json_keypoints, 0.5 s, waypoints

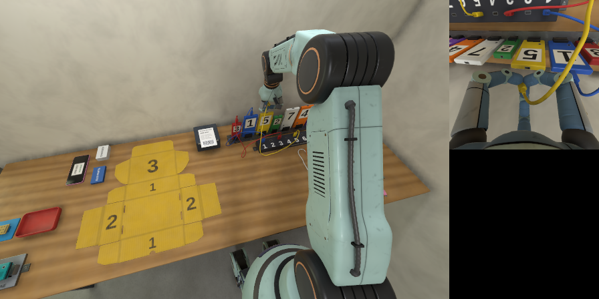R 600 -158 967, 15 -19 -97, 53 84 -8, 2, tips 0 -10 131, 6 3 129, -9 6 131. Base. Camera 43 193 1509, 56 -14 -82, -24 -97 0
{"arm": {"points": [583.1, -135.7, 1083.3, 594.6, -167.4, 967.6, 606.4, -148.6, 965.8], "thumb": [0.0, -10.4, 131.0], "index": [5.7, 3.0, 129.4], "middle": [-8.9, 5.7, 130.9]}, "base": [0.0, 0.0, 0.000]}

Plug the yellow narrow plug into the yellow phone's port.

{"arm": {"points": [605.2, -156.8, 1091.4, 596.1, -165.7, 971.7, 606.3, -148.1, 971.3], "thumb": [0.0, -0.4, 124.0], "index": [-2.1, -1.7, 123.7], "middle": [2.1, -4.9, 120.8]}, "base": [0.0, -0.2, 0.000]}
